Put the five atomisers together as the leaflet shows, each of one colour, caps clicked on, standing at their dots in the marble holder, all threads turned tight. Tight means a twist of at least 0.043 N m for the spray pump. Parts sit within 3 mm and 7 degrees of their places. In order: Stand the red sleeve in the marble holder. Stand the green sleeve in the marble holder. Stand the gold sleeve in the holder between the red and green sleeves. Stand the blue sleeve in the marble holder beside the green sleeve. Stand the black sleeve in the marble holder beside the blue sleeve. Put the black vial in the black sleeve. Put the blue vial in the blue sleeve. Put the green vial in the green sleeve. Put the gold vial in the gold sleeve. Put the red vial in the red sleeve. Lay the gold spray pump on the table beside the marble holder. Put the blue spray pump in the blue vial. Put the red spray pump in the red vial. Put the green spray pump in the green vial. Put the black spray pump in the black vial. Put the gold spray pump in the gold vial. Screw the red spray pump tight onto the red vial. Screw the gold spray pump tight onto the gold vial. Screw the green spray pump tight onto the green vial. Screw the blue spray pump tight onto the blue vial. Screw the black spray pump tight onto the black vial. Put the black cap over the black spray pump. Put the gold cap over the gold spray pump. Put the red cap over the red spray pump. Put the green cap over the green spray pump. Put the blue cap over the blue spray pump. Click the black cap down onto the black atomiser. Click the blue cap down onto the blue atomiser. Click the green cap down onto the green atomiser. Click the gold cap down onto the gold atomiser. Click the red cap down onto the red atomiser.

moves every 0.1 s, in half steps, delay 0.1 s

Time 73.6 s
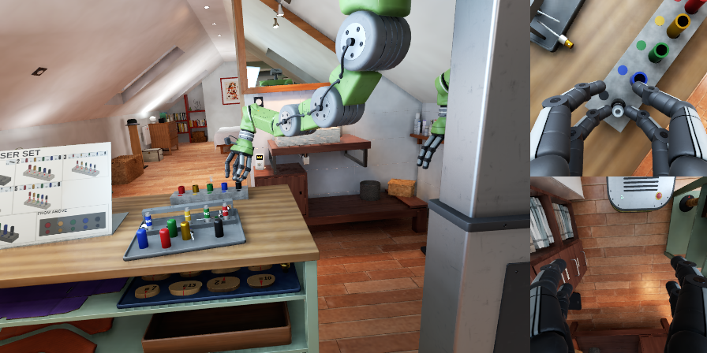C514 R643557488500600500400500498126t518426647i518574647m482574647r482426647e656521417 L465568530467591475438499578034t518525646i518475647m482484647r482516647e524513478

Lt500501500i500499500m500492500r500508500
Lt500499500i500501500m500492499r500509499
Lt500498500
L502494498
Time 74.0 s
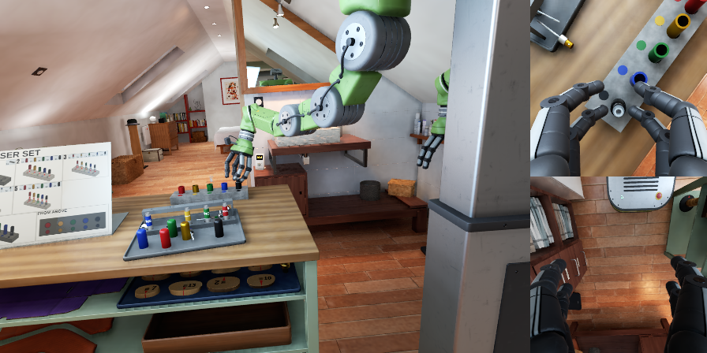C514 R643557488500600500400500498126t518426647i518574647m482574647r482426647e656521417 L465568530467591475438499578036t518526646i518474647m482477647r482523647e524513478

L502476498r500501500
L500458494
L489448478500498500500
L475452459500496500500
